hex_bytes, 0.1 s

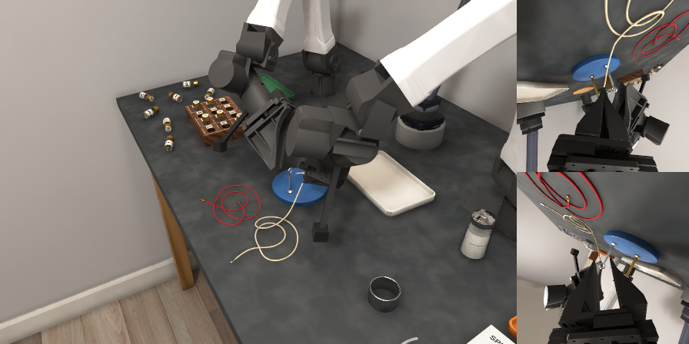R 1 497 680, 47 47 -75, 44 61 66, 24. L 59 489 619, -24 63 74, -89 -45 10, 0. Camera 556, -3 60 80, 100 6 0

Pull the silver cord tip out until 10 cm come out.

800800800800800800AE17F981380D7F77FE81AFFF
